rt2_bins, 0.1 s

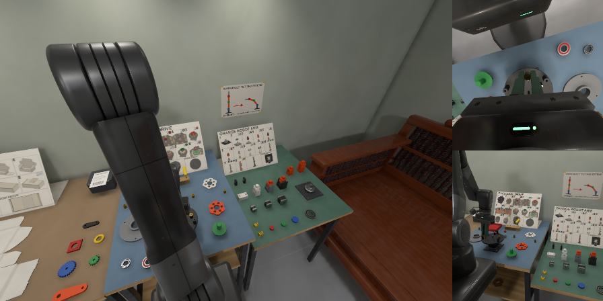R 314 23 126, -20 4 -98, 18 98 1, 13. Base. Camera -88 -29 739, 77 -27 -58, -33 -94 0

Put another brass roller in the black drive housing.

0 131 127 125 128 128 128 255 128 128 128
